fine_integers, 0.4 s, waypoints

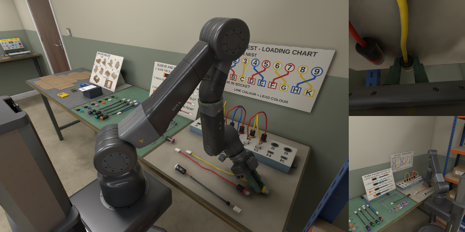R 405 -351 22, -1 -71 -71, 100 -1 0, 22. Base. Camera -144 -414 605, 65 56 -51, 65 -76 -2
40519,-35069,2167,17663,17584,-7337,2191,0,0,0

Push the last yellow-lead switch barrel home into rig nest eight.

39510,-32517,16733,17884,17793,-7091,22,3,-1,1
